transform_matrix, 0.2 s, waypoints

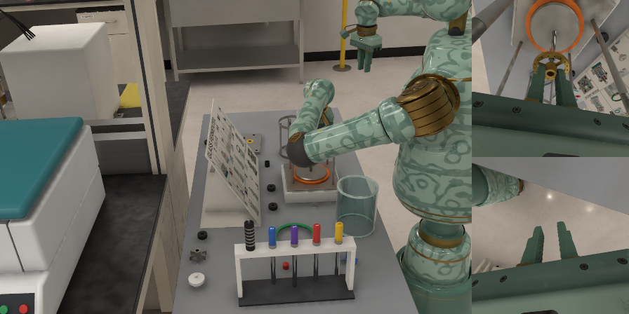R 389 -368 341, 0 0 -100, 88 -48 0, 22. L 448 -57 191, 23 -26 -94, 76 65 1, 17. Base. Camera -157 1298 982, 48 -72 -50, -85 -53 -6
right matrix: 0.481 0.876 0.001 0.389 0.876 -0.481 0.000 -0.368 0.001 0.000 -1.000 0.341; gripper: 0.022
left matrix: -0.606 0.763 0.226 0.448 0.718 0.647 -0.258 -0.057 -0.343 0.006 -0.939 0.191; gripper: 0.017
base: 0.000 0.000 0.000

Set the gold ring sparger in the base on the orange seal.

right matrix: 0.477 0.879 0.005 0.389 0.879 -0.477 0.005 -0.368 0.007 0.002 -1.000 0.342
left matrix: -0.607 0.763 0.224 0.448 0.718 0.647 -0.256 -0.057 -0.341 0.006 -0.940 0.179; gripper: 0.000
base: 0.000 0.000 -0.001
